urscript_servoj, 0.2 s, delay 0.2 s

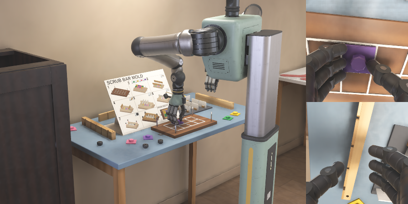R joints -40 107 5 100 -52 7 19, 396 -555 941, 0 0 -100, 0 100 0, 35, tips 0 -27 145, 23 25 146, 0 25 146, -23 25 146. L joints 83 -1 -114 100 -67 -11 -93, 365 -59 883, 1 -1 -100, -23 -97 1, 29, tips 0 23 144, 23 -23 146, 0 -23 146, -23 -23 147. Torso joints 844. Base. Camera -744 1868 1638, 53 -80 -28, -84 -55 -1
servoj([-0.7016, 1.8727, 0.0927, 1.7408, -0.9137, 0.1266, 0.3365]) # right
rq_move(185) # right
set_thumb([0.000, -0.027, 0.145]) # right
set_index([0.023, 0.025, 0.146]) # right
set_middle([0.000, 0.025, 0.146]) # right
set_ring([-0.023, 0.025, 0.146]) # right
servoj([1.4538, -0.0203, -1.9944, 1.7507, -1.1658, -0.1987, -1.6219]) # left
rq_move(197) # left
set_thumb([0.000, 0.023, 0.144]) # left
set_index([0.023, -0.023, 0.146]) # left
set_middle([0.000, -0.023, 0.146]) # left
set_ring([-0.023, -0.023, 0.147]) # left
set_torso([0.844])
set_base([0.000, 0.000, 0.0000])

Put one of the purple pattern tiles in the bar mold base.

servoj([-0.7027, 1.8730, 0.0930, 1.7403, -0.9130, 0.1266, 0.3364]) # right
rq_move(183) # right
set_index([0.023, 0.026, 0.146]) # right
set_middle([0.000, 0.026, 0.146]) # right
set_ring([-0.023, 0.026, 0.146]) # right
servoj([1.4470, -0.0214, -1.9994, 1.7466, -1.1605, -0.2046, -1.6254]) # left
rq_move(227) # left
set_thumb([0.000, 0.002, 0.135]) # left
set_index([0.023, -0.013, 0.143]) # left
set_middle([0.000, -0.013, 0.143]) # left
set_ring([-0.023, -0.010, 0.142]) # left
set_base([0.000, 0.000, 0.0001])
